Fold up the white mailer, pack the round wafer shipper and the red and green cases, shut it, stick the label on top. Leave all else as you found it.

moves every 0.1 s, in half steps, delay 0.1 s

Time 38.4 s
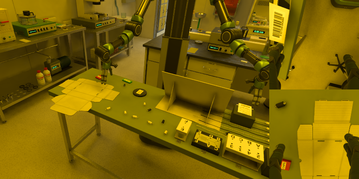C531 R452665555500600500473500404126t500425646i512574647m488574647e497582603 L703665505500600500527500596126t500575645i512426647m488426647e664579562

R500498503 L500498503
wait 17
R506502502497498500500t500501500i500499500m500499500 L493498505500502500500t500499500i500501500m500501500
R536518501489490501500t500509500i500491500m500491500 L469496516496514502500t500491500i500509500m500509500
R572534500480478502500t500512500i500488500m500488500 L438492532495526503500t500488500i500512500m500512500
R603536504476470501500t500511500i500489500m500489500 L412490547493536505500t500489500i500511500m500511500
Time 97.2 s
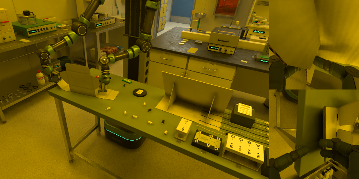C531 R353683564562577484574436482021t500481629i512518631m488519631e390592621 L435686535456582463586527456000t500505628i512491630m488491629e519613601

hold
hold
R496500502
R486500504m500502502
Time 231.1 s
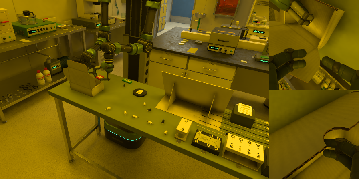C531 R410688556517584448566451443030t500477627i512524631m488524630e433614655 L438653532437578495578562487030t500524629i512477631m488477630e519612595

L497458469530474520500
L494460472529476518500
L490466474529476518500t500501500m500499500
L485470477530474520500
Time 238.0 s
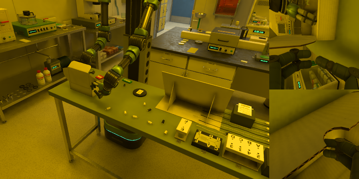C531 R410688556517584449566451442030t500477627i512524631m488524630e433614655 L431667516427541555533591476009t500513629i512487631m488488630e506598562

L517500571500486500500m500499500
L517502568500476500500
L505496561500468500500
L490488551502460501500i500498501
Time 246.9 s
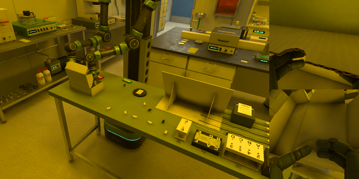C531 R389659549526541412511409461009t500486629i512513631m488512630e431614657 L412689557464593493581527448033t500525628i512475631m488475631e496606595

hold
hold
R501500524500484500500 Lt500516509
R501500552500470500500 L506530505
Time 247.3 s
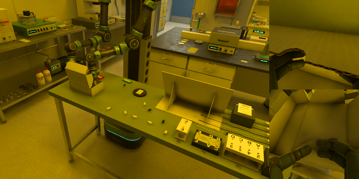C531 R389659550528541413512409461010t500486629i512513631m488513631e431614657 L412689557464593493581527448033t500525628i512475631m488475631e496606595

R504506578500462500500 L502520504
R505512586500464500500 L497506503t500516508
R505510579500474500500m500501500 L496496502
R501504565499486502500m500499499 L497486500
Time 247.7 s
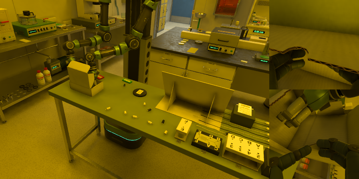C531 R390660564545540420520409465011t500486629i512513631m488515632e433614659 L412687557464593494581528448037t500529632i512475631m488475631e496607596

R486498561m500498498 L501472498
R466494568 L506458499t500507502
R445490577m500498499 L514450499499500502500t500496498
R436490579501500498500 L524448499498500499500t500489495
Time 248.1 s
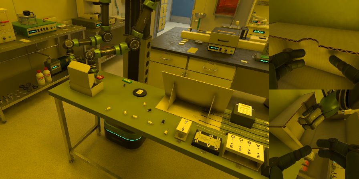C531 R385659576547540421521408466010t500486629i512513631m488514631e435614661 L412681557463593494580529448046t500539635i512475631m488475631e499608596

R452492556 L542446493498500496500t500488495
R476498529 L558444485499500494500t500492496
R495500506502500501500 L575444478
L585448474t500498499
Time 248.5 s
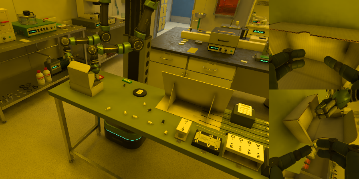C531 R378659583547540421520408466010t500486629i512513631m488513631e433614660 L419672555465593493581527448035t500527630i512475631m488475631e504609597

R504498498 L594450473502500501500
R504498501 L597452473502500504500
L597452476501500506500
L592456479501500506500
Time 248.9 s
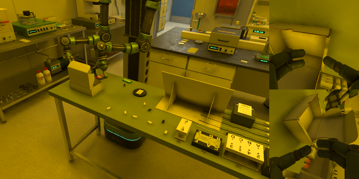C531 R379658583547541422521409465010t500486629i512513631m488513631e433614660 L435663550464593494581528448034t500526630i512475631m488475631e517613600

L563470486
L531486494
hold
hold
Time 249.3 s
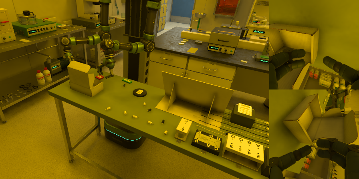C531 R379658583547541422521409465010t500486629i512513631m488513631e433614660 L445658547462592495580530448034t500526630i512475631m488475631e526614604

hold
hold
hold
R503500503
R502500504
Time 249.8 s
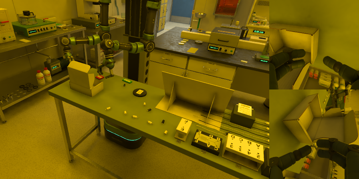C531 R379658583547541422521409465010t500486629i512513631m488513631e433614660 L445658547462592495580530448034t500526630i512475631m488475631e526614604

R502500504
hold
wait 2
Lt500506506i500494506m500494506
Lt500521514i500479514m500479514
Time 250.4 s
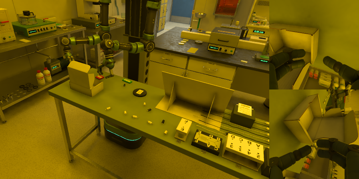C531 R379659583547541422521409465010t500486629i512513631m488513631e433614660 L445658547462592495580530448036t500527631i512474632m488474632e526614604

Lt500538516i500462516m500462516
Lt500539511i500458510m500459510
Li500471503m500471503
Lt500515499i500485499m500485499
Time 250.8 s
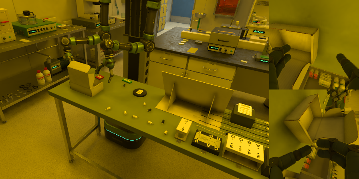C531 R379659583547541422521409465010t500486629i512513631m488513631e433614660 L445659547462592495580530448121t500568647i512430647m488431647e526614604

Lt500507498m500495499
Lt500504499
hold
Rt500492507i500507506m500507506
Rt500473517i500525516m500526516
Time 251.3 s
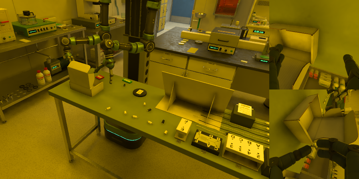C531 R379659583547541422521409465010t500486630i512513631m488513631e433614660 L445659547462592495580530448126t500575646i512425646m488426646e526614604

Rt500452517i500542517m500542517
Rt500450510i500549511m500549511
Ri500536502
hold
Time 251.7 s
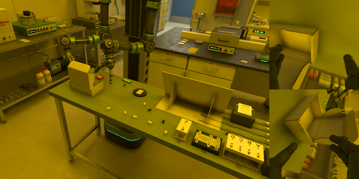C531 R379659583547541422521409465088t500445648i512550649m488550649e433614660 L445659547462592495580530448126t500575646i512425646m488426646e526614604

Rt500491498i500511498m500511498
Rm500507498
L510500500498502499500
L547508499498510493500
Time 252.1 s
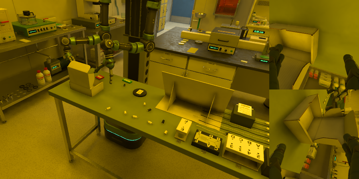C531 R379659583547541422521409465126t500425646i512573647m488573647e433614660 L445659547462592495580530448126t500575646i512425646m488426646e526614604

L589516498499518486500t500499500i500501500m500501500
L618522498500524482500
L629524497498526480500i500501500
L629524497496526479500
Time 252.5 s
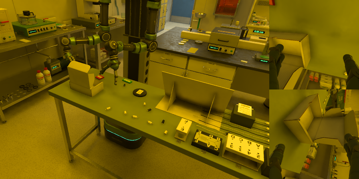C531 R379659583547541422521409465126t500425646i512574647m488574647e433614660 L460662547469595498576523439126t500574646i512427647m488427647e535614610

L629524497496526479500i500501500m500501500
L628524498498526477500t500496501i500504501m500504501
L628526498498526477500t500499500i500501500m500501500
L628526498496526476500t500495501i500504501m500504501
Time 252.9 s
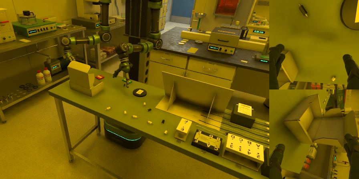C531 R379659583547541422521409465126t500425646i512574647m488574647e433614660 L484666546482598501567513427126t500573646i512429647m488429647e544612621

L628526498495524478500t500501500i500499500m500499500
L628524498495524478500t500497501i500502501m500502501
L619524499496524479500t500501499i500499499m500499499
L582516500497518485500
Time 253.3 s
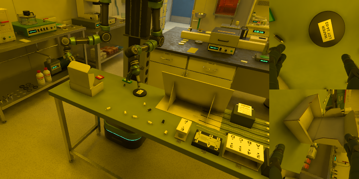C531 R379659583547541422521409465126t500425646i512574647m488574647e433614660 L507671545495600500556503417124t500571647i512430647m488430647e547609633

L540508502t500502499i500499499m500499499
L512502502
hold
hold
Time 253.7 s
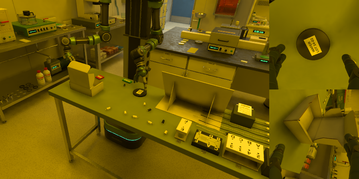C531 R379659583547541422521409465126t500425646i512574647m488574647e433614660 L515672545500600500551500414126t500572646i512429647m488430647e547608636

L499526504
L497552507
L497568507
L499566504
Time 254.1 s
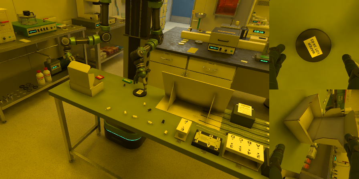C531 R379659583547541422521409465126t500425646i512574647m488574647e433614660 L514678546500600500551500414126t500572646i512429647m488430647e547608635

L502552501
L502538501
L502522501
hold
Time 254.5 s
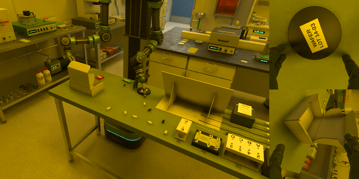C531 R379659583547541422521409465126t500425646i512574647m488574647e433614660 L514687546500600500551500414126t500572646i512429647m488429647e546609633

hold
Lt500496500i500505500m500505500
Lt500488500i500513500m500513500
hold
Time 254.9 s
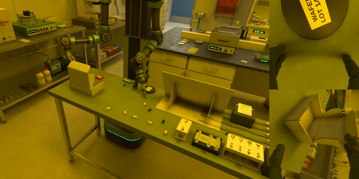C531 R379659583547541422521409465126t500425646i512574647m488574647e433614660 L514688546500600500551500414126t500572646i512429646m488429646e546609633

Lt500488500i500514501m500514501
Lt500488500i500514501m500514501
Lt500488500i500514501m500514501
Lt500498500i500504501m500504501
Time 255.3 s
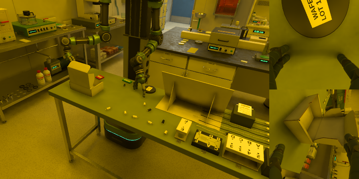C531 R379659584547541422521409465126t500425646i512574647m488574647e433614660 L514687546500600500551500414102t500559645i512440646m488440646e546609633

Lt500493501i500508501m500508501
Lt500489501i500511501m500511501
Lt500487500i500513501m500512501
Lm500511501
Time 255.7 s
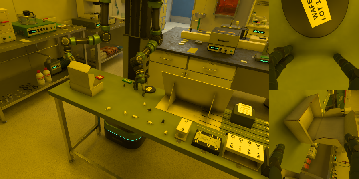C531 R379659584547541422521409465126t500425646i512574647m488574647e433614660 L514687546500600500551500414084t500550646i512448646m488449647e546609633

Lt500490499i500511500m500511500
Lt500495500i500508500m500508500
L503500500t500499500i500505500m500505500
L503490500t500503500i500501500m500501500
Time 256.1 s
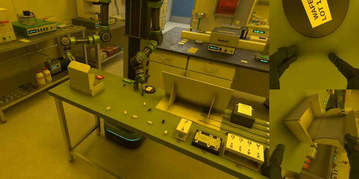C531 R379659584547541422521409465126t500425646i512574647m488574647e433614660 L514687546500600500551500414067t500540645i512456646m488456647e546609633

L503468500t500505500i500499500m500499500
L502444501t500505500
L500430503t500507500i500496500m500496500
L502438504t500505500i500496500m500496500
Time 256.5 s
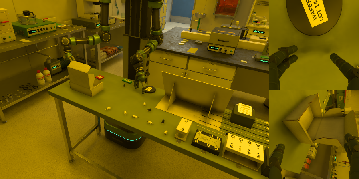C531 R379659583547541422521409465126t500425646i512574647m488574647e433614660 L514679546500600500551500414073t500546645i512455647m488455647e547608635

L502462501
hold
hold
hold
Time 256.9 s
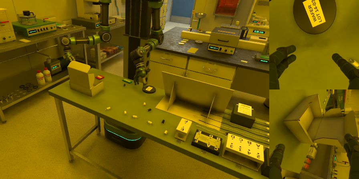C531 R379659583547541422521409465126t500425646i512574647m488574647e433614660 L514674546500600500551500414079t500549645i512452647m488452647e547608636

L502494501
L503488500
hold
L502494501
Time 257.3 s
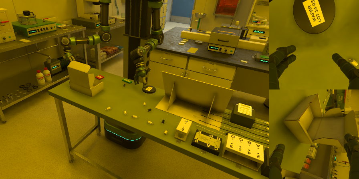C531 R379659583547541422521409465126t500425646i512574647m488574647e433614660 L514673546500600500551499414079t500549645i512452647m488452647e547608636

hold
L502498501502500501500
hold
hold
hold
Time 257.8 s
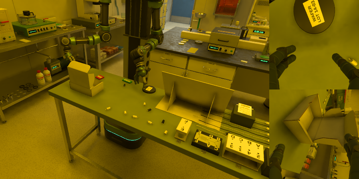C531 R379659583547541422521409465126t500425646i512574647m488574647e433614660 L514673546500600500551500414079t500549645i512452647m488452647e547608636

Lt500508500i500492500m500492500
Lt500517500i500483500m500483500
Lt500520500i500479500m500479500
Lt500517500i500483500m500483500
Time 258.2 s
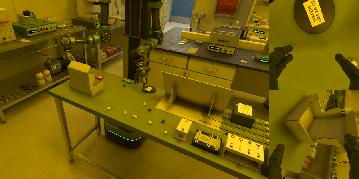C531 R379659583547541422521409465126t500425646i512574647m488574647e433614660 L514673546500600500551500414108t500563646i512438647m488438647e547608636

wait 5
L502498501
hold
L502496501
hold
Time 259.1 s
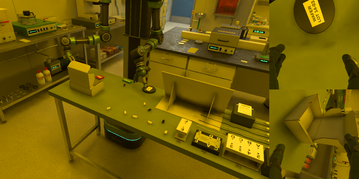C531 R379659583547541422521409465126t500425646i512574647m488574647e433614660 L514673546500600500551500414126t500573646i512429647m488429647e547608636

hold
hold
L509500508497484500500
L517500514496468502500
